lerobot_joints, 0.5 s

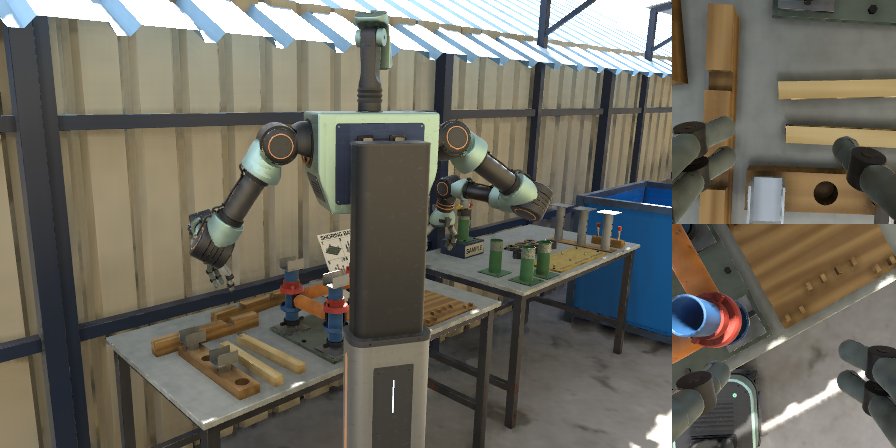R joints -14 57 122 47 -78 117, 420 -388 319, 30 0 -96, 0 -100 0, 73, tips 0 -46 145, 12 45 147, -12 45 147. L joints 4 32 91 47 -87 27, 465 357 221, 13 -27 -95, -90 -44 1, 65, tips 0 42 145, 12 -40 147, -12 -41 147. Torso joints 873. Base. Camera -1342 473 827, 94 -26 -22, -27 -96 1
{"right_j1.pos": -14.4, "right_j2.pos": 57.0, "right_j3.pos": 121.9, "right_j4.pos": 46.8, "right_j5.pos": -78.4, "right_j6.pos": 116.9, "right_grip.pos": 58, "right_thumb_x.pos": 0.0, "right_thumb_y.pos": -45.8, "right_thumb_z.pos": 145.4, "right_index_x.pos": 11.5, "right_index_y.pos": 44.6, "right_index_z.pos": 147.0, "right_middle_x.pos": -11.5, "right_middle_y.pos": 44.7, "right_middle_z.pos": 146.9, "left_j1.pos": 3.7, "left_j2.pos": 31.8, "left_j3.pos": 90.8, "left_j4.pos": 47.5, "left_j5.pos": -86.8, "left_j6.pos": 26.8, "left_grip.pos": 52, "left_thumb_x.pos": 0.0, "left_thumb_y.pos": 42.0, "left_thumb_z.pos": 145.3, "left_index_x.pos": 11.5, "left_index_y.pos": -40.5, "left_index_z.pos": 146.6, "left_middle_x.pos": -11.5, "left_middle_y.pos": -40.6, "left_middle_z.pos": 146.8, "t1.pos": 872.9, "forward.pos": 0.0, "left.pos": 0.0, "turn_left.pos": 0.0}

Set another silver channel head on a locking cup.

{"right_j1.pos": -14.3, "right_j2.pos": 56.8, "right_j3.pos": 121.8, "right_j4.pos": 46.7, "right_j5.pos": -78.6, "right_j6.pos": 116.8, "right_grip.pos": 58, "right_thumb_x.pos": 0.0, "right_thumb_y.pos": -46.6, "right_thumb_z.pos": 145.8, "right_index_x.pos": 11.5, "right_index_y.pos": 44.3, "right_index_z.pos": 147.0, "right_middle_x.pos": -11.5, "right_middle_y.pos": 45.2, "right_middle_z.pos": 146.7, "left_j1.pos": 3.5, "left_j2.pos": 35.8, "left_j3.pos": 72.9, "left_j4.pos": 45.4, "left_j5.pos": -77.5, "left_j6.pos": 14.3, "left_grip.pos": 52, "left_thumb_x.pos": 0.0, "left_thumb_y.pos": 41.7, "left_thumb_z.pos": 145.3, "left_index_x.pos": 11.5, "left_index_y.pos": -40.8, "left_index_z.pos": 146.6, "left_middle_x.pos": -11.5, "left_middle_y.pos": -41.0, "left_middle_z.pos": 146.8, "t1.pos": 872.9, "forward.pos": -0.2, "left.pos": 0.0, "turn_left.pos": 0.0}
